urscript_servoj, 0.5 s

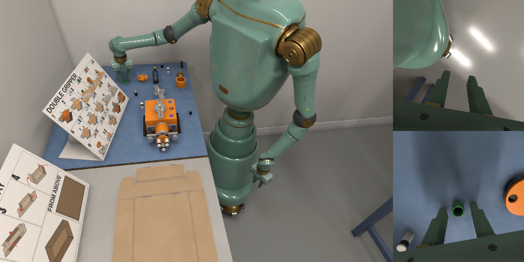R joints 15 47 1 75 81 -110 -52, 398 -546 824, 0 0 -100, -97 24 0, 37. L joints -13 19 -35 51 18 -31 36, 74 282 483, 0 0 -100, 2 100 0, 30. Torso joints 375. Base. Camera 823 641 1638, -45 -54 -71, -79 61 3
servoj([0.2678, 0.8154, 0.0190, 1.3122, 1.4196, -1.9229, -0.9073]) # right
rq_move(168) # right
servoj([-0.2229, 0.3309, -0.6033, 0.8980, 0.3147, -0.5332, 0.6333]) # left
rq_move(187) # left
set_torso([0.375])
set_base([0.000, 0.000, 0.0000])

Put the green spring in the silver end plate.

servoj([0.2712, 0.8056, 0.0127, 1.2943, 1.3983, -1.8987, -0.9266]) # right
set_base([0.000, 0.000, 0.0004])
